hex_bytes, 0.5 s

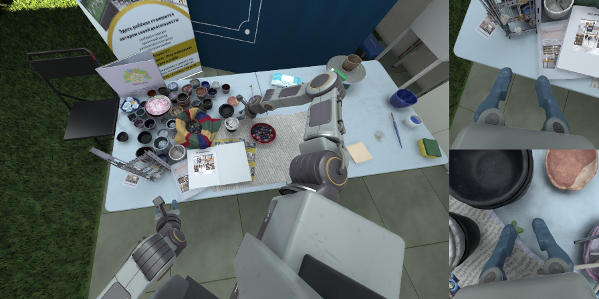R 89 718 486, -42 86 28, 40 -11 91, 24. L -207 577 6, -39 74 54, 92 34 21, 34. Base. Camera 738, 0 93 36, 100 0 0

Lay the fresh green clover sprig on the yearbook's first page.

81A8E282D8D282B697AB6800800800800800800862800800800
